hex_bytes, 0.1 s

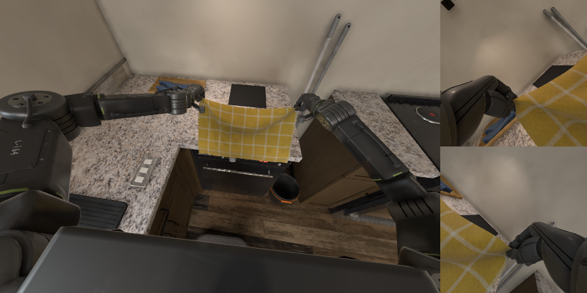R 325 411 491, -1 89 46, -1 -46 89, 0, tips 14 39 104, 19 44 106, 5 39 104, -10 39 102, -24 40 92. L -82 411 548, 14 88 45, -25 47 -85, 0, tips 11 -50 97, 18 -43 104, 2 -45 104, -10 -41 102, -23 -43 92. Base. Head 6 54. Camera 1543, 0 81 58, 100 0 0

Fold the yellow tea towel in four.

7EE84F86E800800800FFF8008008008008008008008008008008008008008008007EC7BB872800800800FFF800800800800800800800800800800800800800800800800800800800800
